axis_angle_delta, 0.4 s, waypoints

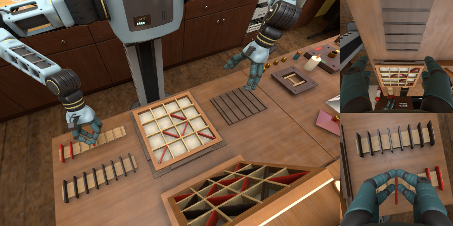R 410 -377 79, 39 -7 -92, -16 -99 0, 0, tips 19 -6 130, 19 7 131, -19 9 131, -19 -10 131. L 448 231 172, 0 -30 -95, 100 0 0, 112, tips 19 66 131, 19 -66 131, -19 -66 131, -19 66 131. Base. Camera 767 -214 622, -51 22 -83, 42 91 -1

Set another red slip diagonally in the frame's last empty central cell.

right position: 2.4 17.7 0.0; rotation: -0.04 -0.12 -0.99 23.3; thumb: 0.0 0.2 0.0; index: 0.0 -0.3 -0.2; middle: 0.0 -0.4 -0.2; ring: 0.0 0.4 -0.2
left position: 0.0 0.1 0.0; thumb: 0.0 0.0 0.0; index: 0.0 0.0 0.0; middle: 0.0 0.0 0.0; ring: 0.0 0.0 0.0
